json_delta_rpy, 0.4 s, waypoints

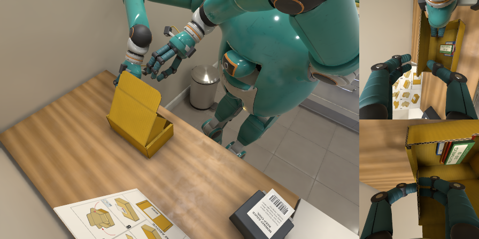R 533 -184 118, 55 16 -82, -25 97 2, 0, tips 0 -9 129, 12 5 130, -12 5 130. L 432 -78 262, 81 -2 -59, -58 -19 -79, 32, tips 0 25 146, 12 -24 147, -12 -24 147. Base. Camera 639 346 655, -34 -49 -80, -83 56 1

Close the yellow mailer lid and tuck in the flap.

{"right": {"position": {"x": 0.2, "y": 0.0, "z": -1.9}, "rotation": {"roll": -0.1, "pitch": 0.2, "yaw": -0.1}, "thumb": {"thumb_x": 0.0, "thumb_y": 15.2, "thumb_z": -10.5}, "index": {"index_x": 0.0, "index_y": -13.0, "index_z": -9.7}, "middle": {"middle_x": 0.0, "middle_y": -12.6, "middle_z": -8.0}}, "left": {"position": {"x": 7.8, "y": -1.1, "z": -6.5}, "rotation": {"roll": 0.3, "pitch": 0.1, "yaw": -0.5}, "thumb": {"thumb_x": 0.0, "thumb_y": -1.0, "thumb_z": 0.0}, "index": {"index_x": 0.0, "index_y": -0.1, "index_z": 0.0}, "middle": {"middle_x": 0.0, "middle_y": -0.1, "middle_z": -0.1}}, "base": {"forward": -0.1, "left": -0.1, "turn_left": 0.0}}
